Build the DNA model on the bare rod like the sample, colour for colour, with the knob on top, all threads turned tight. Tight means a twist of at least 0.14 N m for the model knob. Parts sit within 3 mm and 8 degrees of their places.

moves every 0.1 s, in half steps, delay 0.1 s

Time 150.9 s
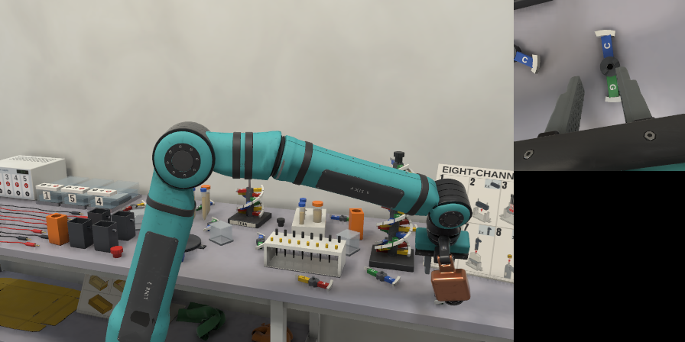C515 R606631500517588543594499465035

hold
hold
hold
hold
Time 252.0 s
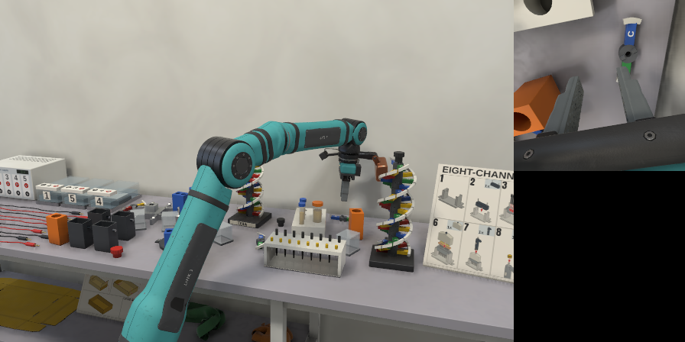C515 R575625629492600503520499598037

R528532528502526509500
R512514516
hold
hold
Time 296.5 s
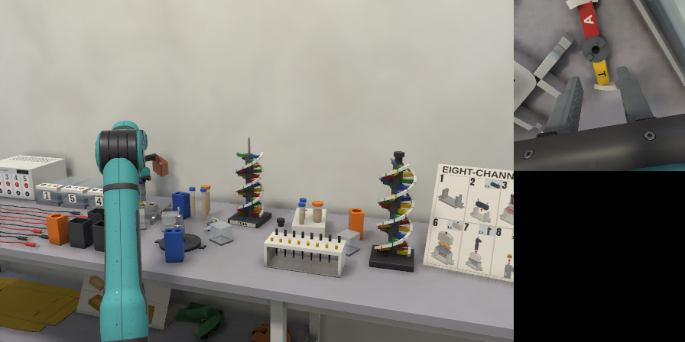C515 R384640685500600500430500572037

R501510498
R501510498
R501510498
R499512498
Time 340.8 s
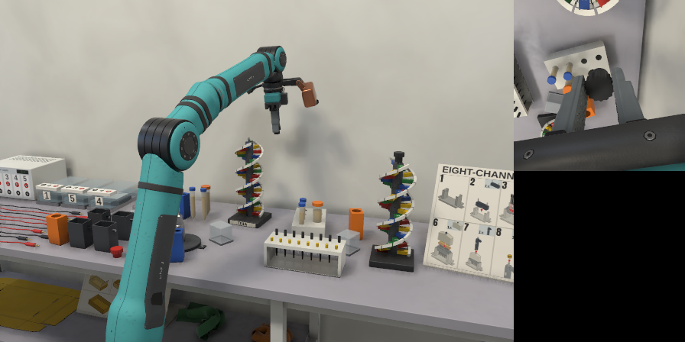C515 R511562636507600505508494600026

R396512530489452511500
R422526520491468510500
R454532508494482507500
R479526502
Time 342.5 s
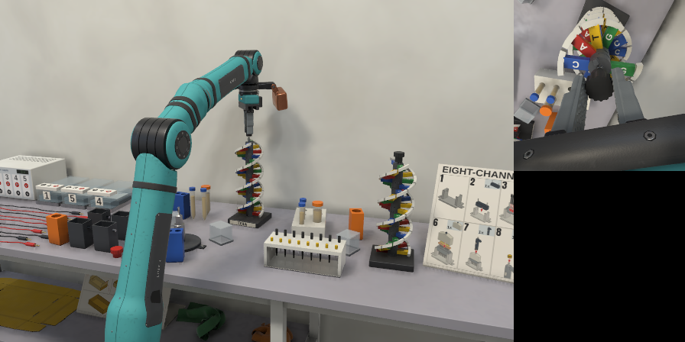C515 R492567642500600500478500598026

R501510496
R501510496
R501508496
hold
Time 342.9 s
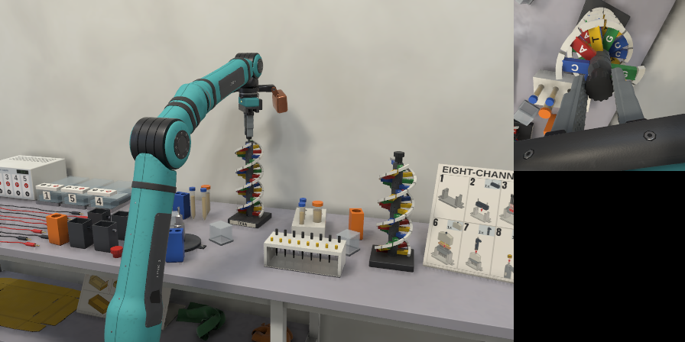C515 R493570642500600500478500598027

hold
R501500496
hold
hold
R501498496
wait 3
R501500496502540501508
R501500496502580501500
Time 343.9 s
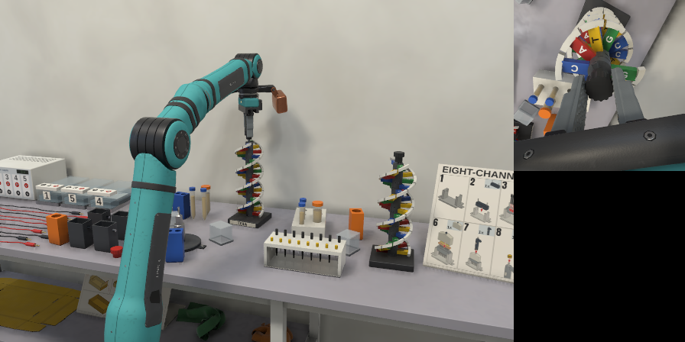C515 R492570642500600500478500598027

R503502497500612500500
R503500497500620500500
R503500497498620499500
R504500495500620500500
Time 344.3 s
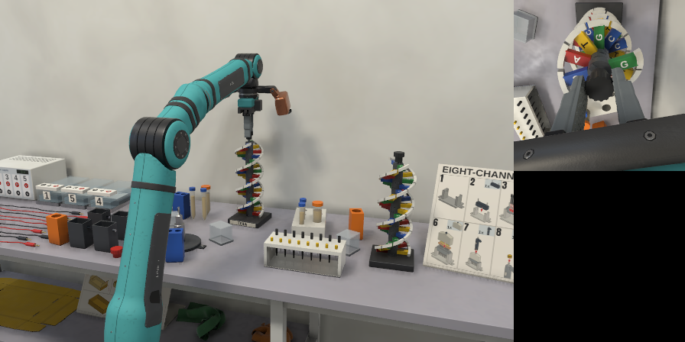C515 R492570642500600500532500595027

R502500494500620500500
R502500494500620500500
R501502496498620501500
R502502494498614501510
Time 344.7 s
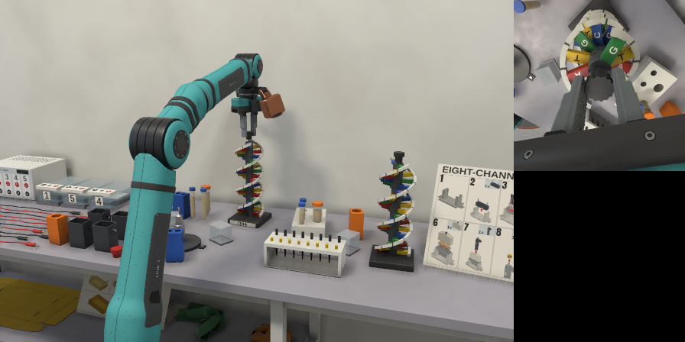C515 R492570642500600501587499549027

R502500494498580501500
R502500494500542500500
hold
R501498498500494500500
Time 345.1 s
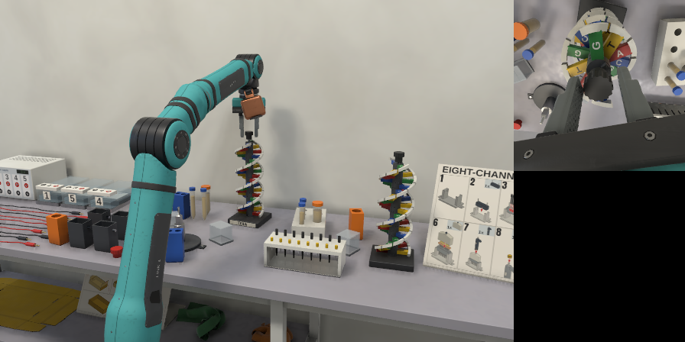C515 R493570641500600500600500498037

R499498498500454500500
R501498498500412500500
R499496496500380500500
R499496496500370500500
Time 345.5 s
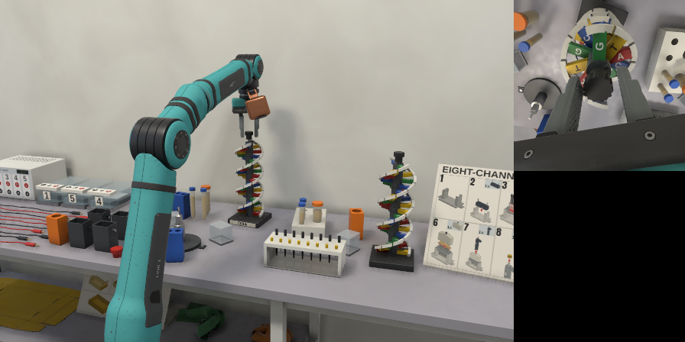C515 R493570642500600500596500529037

R499498498500368500500
R499498498500368500500
R501498498500368500500
R501498496502368501500
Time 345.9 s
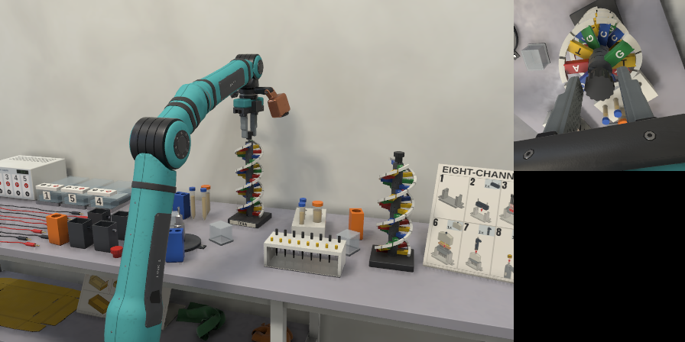C515 R493570642500600500554500584037

R501498496502368501500
R499496496502368501500
R499496498500368500500
R499496498500368500500
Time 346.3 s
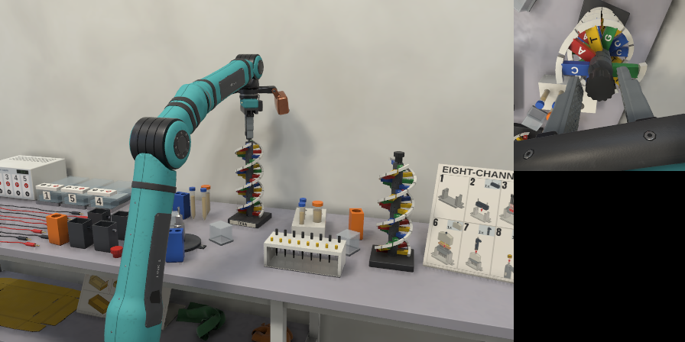C515 R493570641500600500467500595037

R501498498502368501500
R501498496502368501500
R501498496502368501500
R501498496500368500500
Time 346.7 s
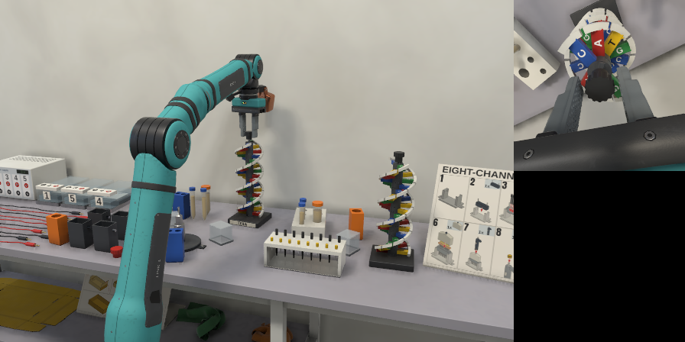C515 R493570641500600500409500542037

R501496498500368500500
R501496498500368500500
R501496498499368502500
R501498496499368502500
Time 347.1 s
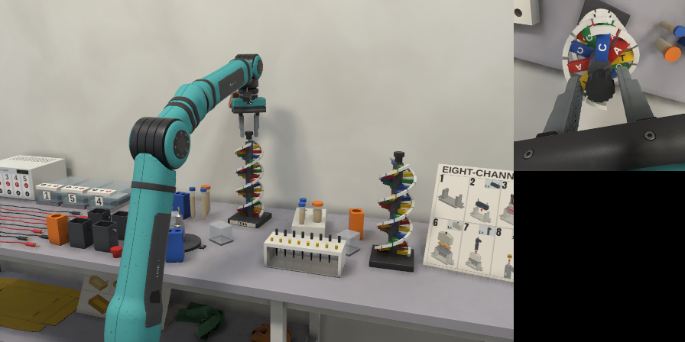C515 R493570642501600500404500473037

R501498496499368502500
R499498496500368500500
R499496498500368500500
R499498498500368500500
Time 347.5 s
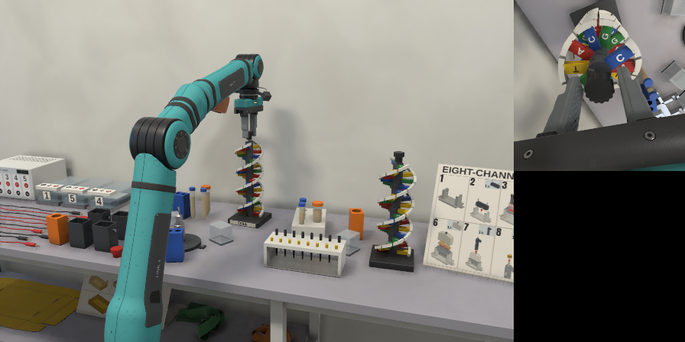C515 R493570641500600500453500412037

R501498498499368502500
R501498498499368502500
R501496498500370500500
R499498498500402500500
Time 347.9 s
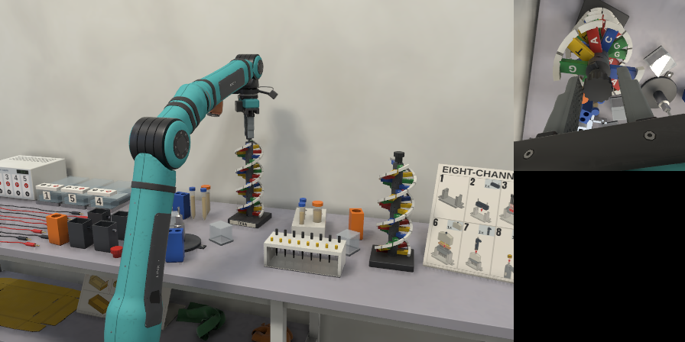C515 R493570641500600500531500405037

R499498496500444500500
hold
hold
R501496498
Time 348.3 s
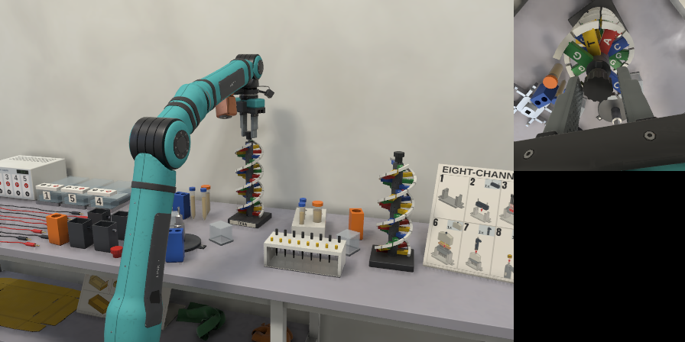C515 R493570641500600500569500428037

R501496498500502500487
hold
hold
R501498496500532500500
